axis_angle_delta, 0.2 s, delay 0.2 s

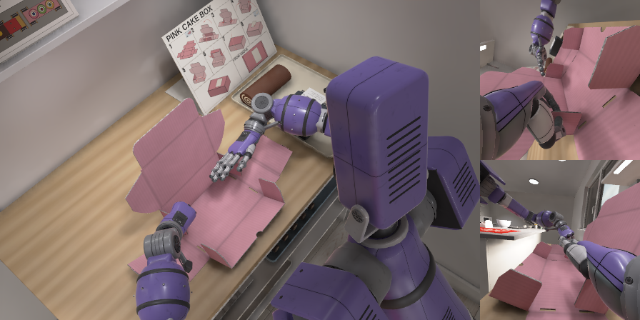R 485 -112 66, -45 47 -76, 24 88 41, 30, tips 56 104 74, 27 144 97, 4 154 102, -18 145 97. L 543 116 57, 48 -7 -87, -11 98 -15, 0, tips 16 -38 105, 19 -52 109, 6 -46 62, -10 -43 56. Base. Camera 0 474 1178, 39 -45 -80, -78 -63 -2

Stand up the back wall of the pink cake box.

right position: 0.6 0.2 -0.8; rotation: -0.65 0.17 0.74 0.3; thumb: 0.0 0.0 0.0; middle: 0.0 0.0 0.0; ring: 0.0 0.0 0.0
left position: 0.2 0.1 -0.9; rotation: 0.46 0.88 -0.09 0.7; thumb: 0.5 -1.3 -0.5; index: 0.4 1.6 -1.2; middle: 0.0 0.0 0.0; ring: 0.0 0.1 0.0
base: 0.0 0.0 0.0
